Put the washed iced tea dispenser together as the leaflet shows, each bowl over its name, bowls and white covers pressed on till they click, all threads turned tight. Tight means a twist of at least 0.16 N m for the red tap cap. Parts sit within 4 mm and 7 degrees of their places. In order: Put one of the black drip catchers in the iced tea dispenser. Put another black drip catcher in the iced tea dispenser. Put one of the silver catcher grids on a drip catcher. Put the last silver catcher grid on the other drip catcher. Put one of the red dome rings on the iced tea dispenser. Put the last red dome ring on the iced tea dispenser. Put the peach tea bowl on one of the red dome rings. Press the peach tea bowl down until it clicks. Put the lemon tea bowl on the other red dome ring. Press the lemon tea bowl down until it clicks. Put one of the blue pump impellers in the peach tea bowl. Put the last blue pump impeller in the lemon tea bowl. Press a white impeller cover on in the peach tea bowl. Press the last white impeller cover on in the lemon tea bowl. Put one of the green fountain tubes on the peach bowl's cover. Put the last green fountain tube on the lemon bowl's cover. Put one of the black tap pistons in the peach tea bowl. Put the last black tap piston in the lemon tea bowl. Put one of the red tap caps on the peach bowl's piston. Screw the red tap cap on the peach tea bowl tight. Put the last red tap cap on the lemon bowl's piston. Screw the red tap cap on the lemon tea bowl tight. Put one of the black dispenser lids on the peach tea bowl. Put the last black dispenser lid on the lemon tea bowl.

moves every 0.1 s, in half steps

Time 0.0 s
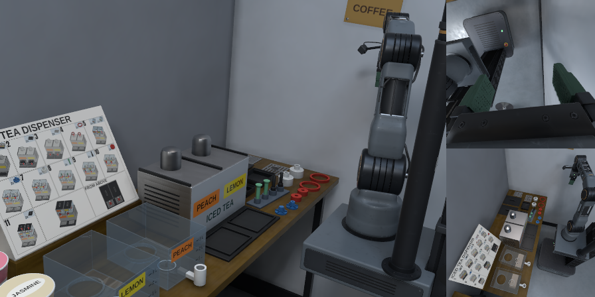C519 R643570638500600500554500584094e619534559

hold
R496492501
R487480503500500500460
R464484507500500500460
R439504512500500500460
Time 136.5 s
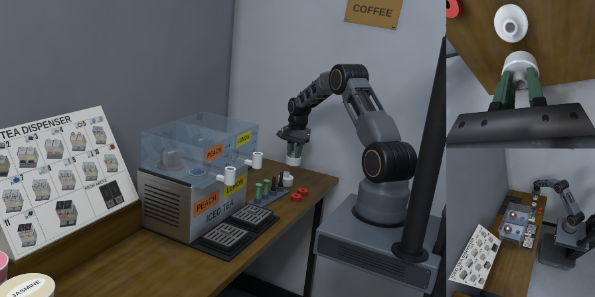C519 R582652690500600501419499558022e606565621

R448408426499516498500
R447408424497518500500
R447410424497520500500
R447410424498522501500
R447408424498522501500
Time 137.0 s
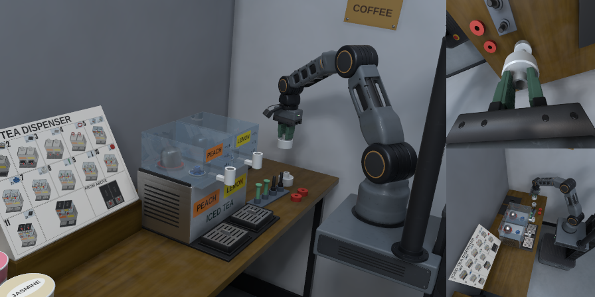C519 R568628670500600501430499572022e604548603

R447408424498522501500
R444410424499524498500
R441414424499526498500
R437418422498526501500
R435420419498526501500
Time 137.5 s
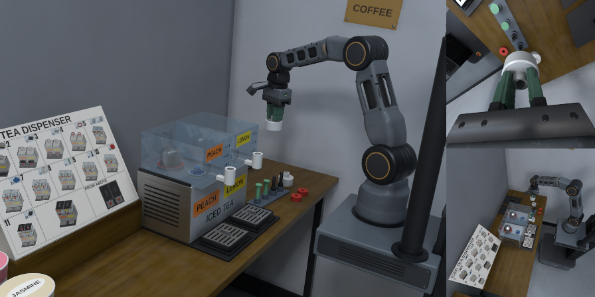C519 R554606650500600501448499585022e606539587

R429426419498526501500
R425432420499526498500
R421440418499526498500
R415448414498526501500
R413460411498524501500
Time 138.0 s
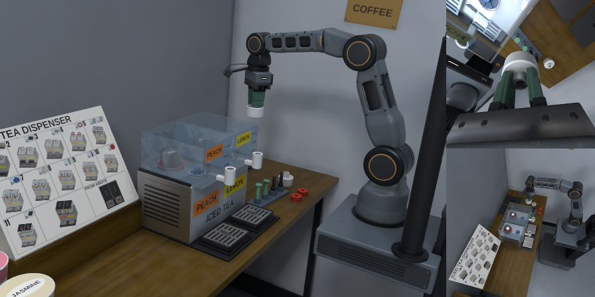C519 R536591630500600501467499595022e602538578

R413470409498524501500
R413480406498524501500
R412488404498522501500
R413498403500522500500
R415506402500520500500
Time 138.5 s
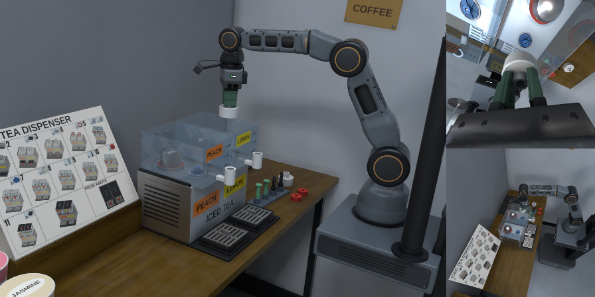C519 R513586605500600501488500599022e591541574

R416512400498518501500
R418522402498518501500
R423542408498516501500
R428562417498512501500
R444580437500508500500
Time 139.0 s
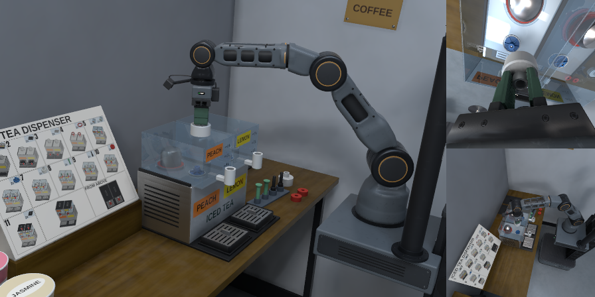C519 R493594581500600500503500600022e576550568

R464590457
R482578479
R494556492
R499528498
R500510500
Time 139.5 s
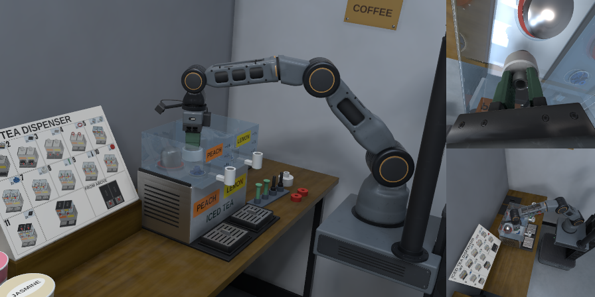C519 R488611575500600500504500600022e571554566

hold
hold
R511510501498500501500
R521522500
R521536500
